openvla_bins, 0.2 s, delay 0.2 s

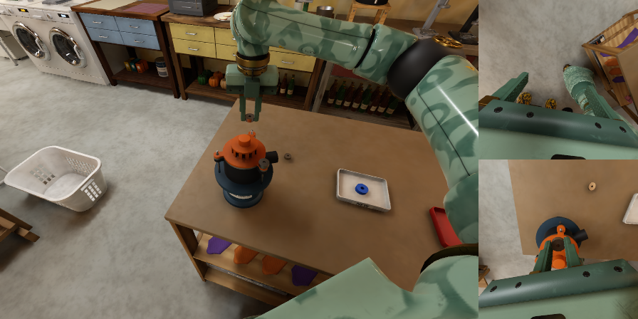R 27 -113 532, 0 67 74, 100 2 -2, 23. L -508 76 221, 0 67 74, 92 -29 26, 110. Base. Head -23 48. Camera 573, 0 -67 -74

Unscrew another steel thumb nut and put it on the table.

153 126 160 128 179 185 28 128 128 128 128 128 128 255 128 128 128 128 128
